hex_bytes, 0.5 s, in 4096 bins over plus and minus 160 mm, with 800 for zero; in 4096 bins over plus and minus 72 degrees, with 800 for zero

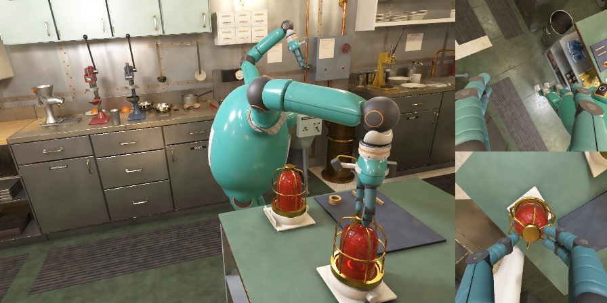R 294 398 571, 0 100 1, 34 -1 94, 38, tips 0 -28 146, 12 27 147, -12 27 146. L 420 179 1730, 34 90 -28, -29 -18 -94, 126, tips 0 75 145, 12 -74 147, -12 -74 147. Base. Camera 617, -2 37 93, 100 6 0

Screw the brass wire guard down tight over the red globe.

81083F80380080119CB22800800800800800800800800800800800800800800800000800800800800800800800800800800800800
